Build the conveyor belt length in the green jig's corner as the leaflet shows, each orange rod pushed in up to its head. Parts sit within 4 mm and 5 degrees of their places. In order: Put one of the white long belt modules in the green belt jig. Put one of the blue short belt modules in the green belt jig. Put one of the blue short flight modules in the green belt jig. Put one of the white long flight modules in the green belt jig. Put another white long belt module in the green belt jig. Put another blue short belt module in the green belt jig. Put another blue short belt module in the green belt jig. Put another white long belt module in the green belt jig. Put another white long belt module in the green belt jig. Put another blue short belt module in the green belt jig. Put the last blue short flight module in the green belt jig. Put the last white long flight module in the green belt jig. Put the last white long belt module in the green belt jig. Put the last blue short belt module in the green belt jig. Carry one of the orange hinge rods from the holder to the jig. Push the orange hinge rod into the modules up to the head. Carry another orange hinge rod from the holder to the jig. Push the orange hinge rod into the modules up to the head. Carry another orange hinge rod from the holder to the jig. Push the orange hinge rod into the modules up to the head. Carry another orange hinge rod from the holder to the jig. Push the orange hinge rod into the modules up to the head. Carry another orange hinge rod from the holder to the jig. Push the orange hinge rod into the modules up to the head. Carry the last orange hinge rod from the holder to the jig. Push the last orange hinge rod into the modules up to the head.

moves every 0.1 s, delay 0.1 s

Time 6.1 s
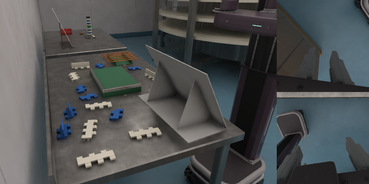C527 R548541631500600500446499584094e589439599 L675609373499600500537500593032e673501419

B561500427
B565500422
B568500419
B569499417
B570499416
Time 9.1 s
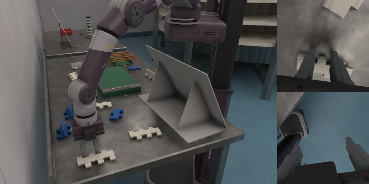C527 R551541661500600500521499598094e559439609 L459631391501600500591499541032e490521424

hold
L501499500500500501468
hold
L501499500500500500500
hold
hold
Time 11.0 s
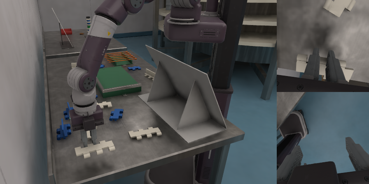C527 R551541661500600501521499598094e559439609 L459618390499600499591501541018e490508424

L502474544
L504490559
L504498567501501499500
L504499568
L504500568
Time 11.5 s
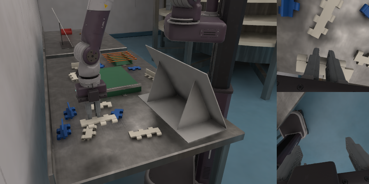C527 R551541662500600501521499598094e559439609 L459607414500600499591501540018e485489435

L505500568
L505500568
L504500568501501500500
L504500567
L504501568
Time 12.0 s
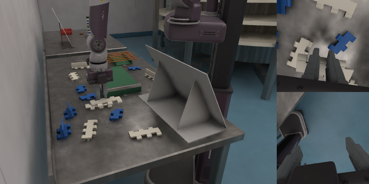C527 R551541662500600501521499598094e559439609 L460608449500600500592500540018e478484456

L504500567
L504500567
L503500567500501500500
L502501567
L502500566
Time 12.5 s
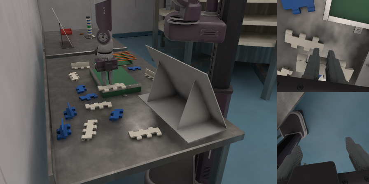C527 R551541662500600501521499598094e559439609 L462608484500600500592500539018e474483484

L503500563
L503500550
L502500534
L501499516
L500499505
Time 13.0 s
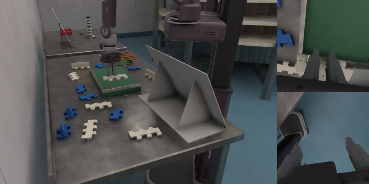C527 R551541662500600500521500598094e559439609 L463609512500600499592500538018e477484507

hold
hold
hold
hold
L501499498
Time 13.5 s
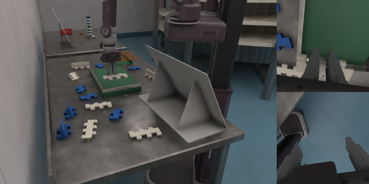C527 R551541662500600500521500598094e559439609 L463609514500600500592500538018e477484508

L501500497
hold
hold
L501499499
hold
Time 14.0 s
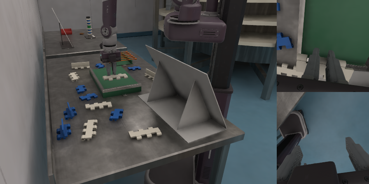C527 R551541662500600500521500598094e559439609 L463609513500600500592500538018e477484508

L500502501
L499508504
L497516507
L495522510
L496524509
L497521504
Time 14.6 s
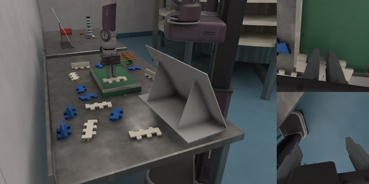C527 R551541662500600500521500598094e559439609 L461615517501600500592500538018e476491510

L499515498
L500509494
L500504494
hold
L501499498
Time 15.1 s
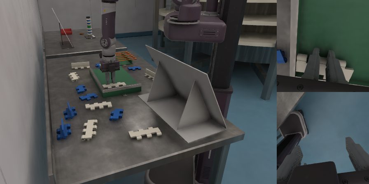C527 R551541662500600500521500598094e559439609 L460623517500600500592500538018e475498510

R501499499
hold
L501499499500500500510
L501499499500500500509
hold
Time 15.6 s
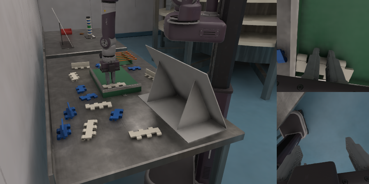C527 R551541662500600500521500598094e559439609 L460623516500600500592500538018e475498510

hold
hold
hold
L500495499
L500487499
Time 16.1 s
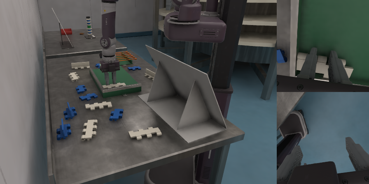C527 R551541662500600500521500598094e559439609 L460623516500600500592500538027e475498510

L501476497501502500500
L502466493501505500500
L504467482500514500500
L509479466500528500500
L512493454500539500500
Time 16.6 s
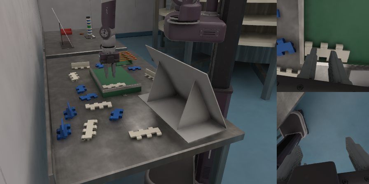C527 R552541662500600500521500598094e559439609 L461610513499600501595500530027e477486507

Re500500501 L512501449500542500500e498499462
Re499500501 L513505448500543499500e503503459
Re499500501 L514505448500544499500e510506456
Re499500501 L513505448500544500503e516506455
Re500499500 L512505448500544500500e520507455
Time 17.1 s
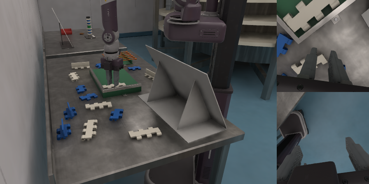C527 R551541662500600500521500598094e559439609 L467610489500600500591500458027e477485488

Re501499500 L512505448500544499500e522507456
Re500500501 L512504449500543499500e523507458
Re499500500 L511504450501542500500e521507460
L512505451500541500500e517507461
Re500501498 L510504459500535500500e514506469
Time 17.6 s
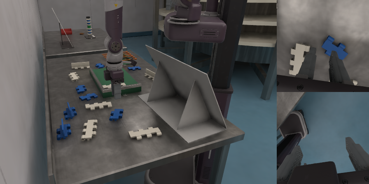C527 R552541662500600500521500598094e559439609 L474613463500600501536501407030e486488466

L508503471500525500500
L504501483499514500500
L503501492499506500500
hold
hold
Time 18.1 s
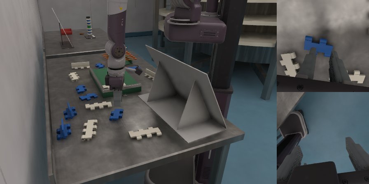C527 R552541662500600500521500598094e559439609 L477615449500600501497501400030e490490456

hold
L506510499
L511521500
L512529500
L510530500
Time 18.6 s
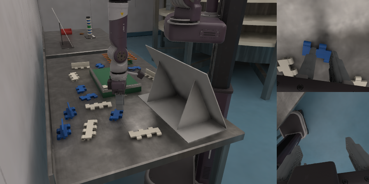C527 R552541662500600500521500598094e559439609 L479619449500600501497501400030e490494455

L506526500
L503520500
L501511500
hold
hold
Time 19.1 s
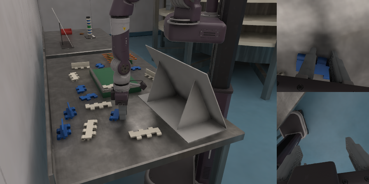C527 R551541662500600500521500598094e559439609 L481631449500600501497501400030e490505454

hold
hold
L501499499500500500470
hold
hold
hold
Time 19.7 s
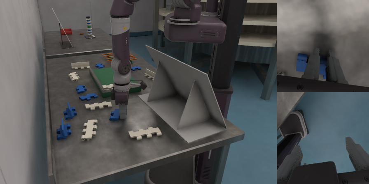C527 R551541662500600500521500598094e559439609 L482631449500600500497500400018e491505454

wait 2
L500490500
L500478500
L500465500
L500457501500498500500
Re500499500 L496456512500491500500e498457511
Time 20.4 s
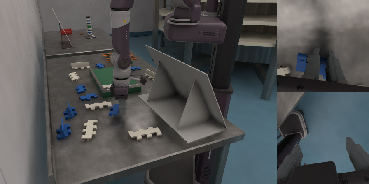C527 R551541662500600500521499598094e559439609 L481623449500600500497500400018e491497454

L492462526500481499500
L489477543501468499500
L488492556500457499500
L494499564500452499500
L501499566501452500500
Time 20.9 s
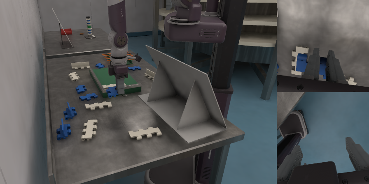C527 R552541662500600501521499598094e559439609 L478608462500600500531500405018e484482468

L505498566502452501500
L508498566502452501500
L510499566501451501500
L512500564501451501500
L517501560502453501500
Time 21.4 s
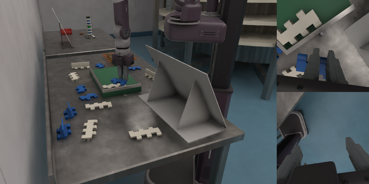C527 R552541662500600501521499598094e559439609 L480608500500600499595500470018e488482499

L523502554502457500500
L522502539501467500500
L517501524501478500500
L509500511501489500500
hold
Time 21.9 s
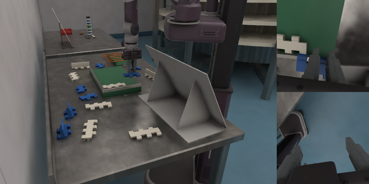C527 R552541662500600500521500598094e559439609 L489609524499600499594501535018e496483519

hold
hold
L499506503
L499513507
L498521509
